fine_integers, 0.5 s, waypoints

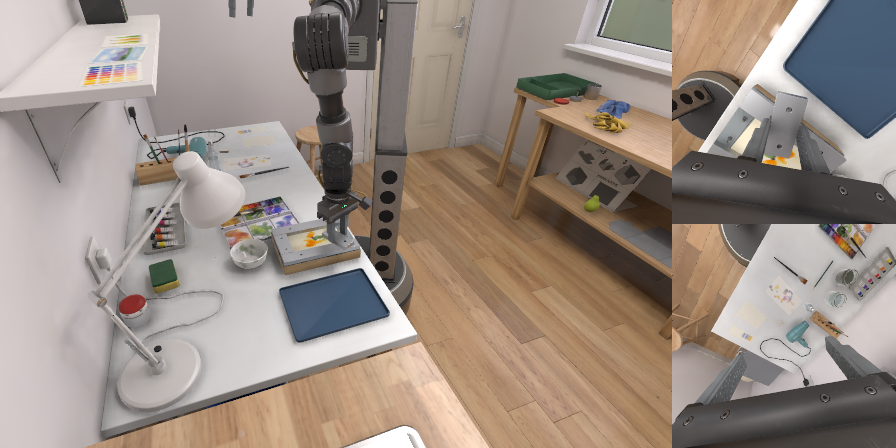R 450 -108 567, 15 6 -99, 24 97 10, 110. L 39 574 102, 0 0 -100, 63 77 0, 37. Base. Camera -41 1458 769, 8 -81 -58, -100 -9 0
45050,-10842,56654,3724,29749,1191,11000,3932,57373,10218,-10553,-29587,18,3683,0,0,0

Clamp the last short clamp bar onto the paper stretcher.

45075,-10815,56647,3724,29751,1196,11000,2893,48136,7798,-16573,-26676,-10,2711,1,3,1
